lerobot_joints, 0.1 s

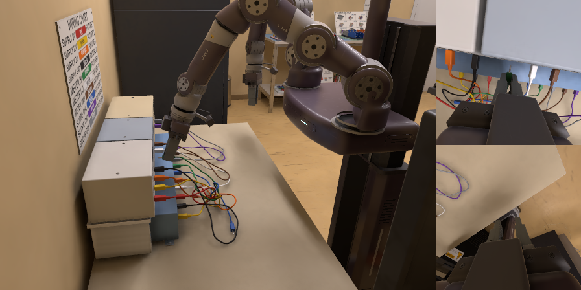R joints 68 27 12 131 -165 -20 125, 170 -413 962, 2 17 -98, -48 -86 -16, 30. L joints -23 57 -12 104 -28 16 49, 539 15 951, 32 0 -95, 0 -100 0, 11. Torso joints 777. Base. Camera 551 933 1415, -15 -89 -43, -99 16 1
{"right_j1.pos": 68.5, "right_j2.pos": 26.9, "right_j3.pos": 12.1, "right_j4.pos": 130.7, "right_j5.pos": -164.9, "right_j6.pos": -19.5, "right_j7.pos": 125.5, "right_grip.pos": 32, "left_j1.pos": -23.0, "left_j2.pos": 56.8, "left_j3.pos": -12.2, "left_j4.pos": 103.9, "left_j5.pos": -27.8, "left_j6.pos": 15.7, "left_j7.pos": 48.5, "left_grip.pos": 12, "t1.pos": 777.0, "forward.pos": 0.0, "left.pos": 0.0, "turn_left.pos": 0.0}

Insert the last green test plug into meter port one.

{"right_j1.pos": 68.5, "right_j2.pos": 26.9, "right_j3.pos": 12.1, "right_j4.pos": 130.7, "right_j5.pos": -164.9, "right_j6.pos": -19.5, "right_j7.pos": 125.5, "right_grip.pos": 32, "left_j1.pos": -22.7, "left_j2.pos": 57.6, "left_j3.pos": -12.4, "left_j4.pos": 102.4, "left_j5.pos": -27.3, "left_j6.pos": 16.3, "left_j7.pos": 47.6, "left_grip.pos": 0, "t1.pos": 777.0, "forward.pos": 0.2, "left.pos": 0.0, "turn_left.pos": 0.0}
